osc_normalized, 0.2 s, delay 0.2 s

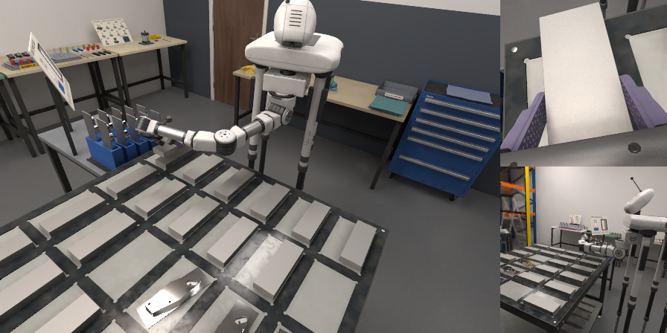R 459 -471 87, -68 19 -71, 26 96 0, 75. Base. Camera 1493 233 820, -78 -23 -58, -32 94 6

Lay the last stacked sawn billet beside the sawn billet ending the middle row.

[0.090, 0.149, 0.002, -0.001, -0.008, 0.146, -0.18, 0.000, 0.000, 0.000]
